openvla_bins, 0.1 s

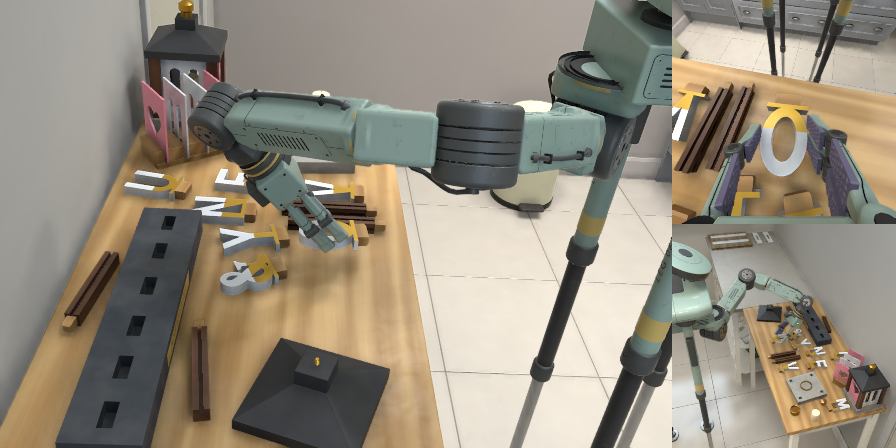R -16 0 1113, 56 59 58, 23 56 -79, 56. Base. Camera 1489, 7 -83 -55

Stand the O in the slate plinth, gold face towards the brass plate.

121 131 117 128 123 135 98 128 128 128
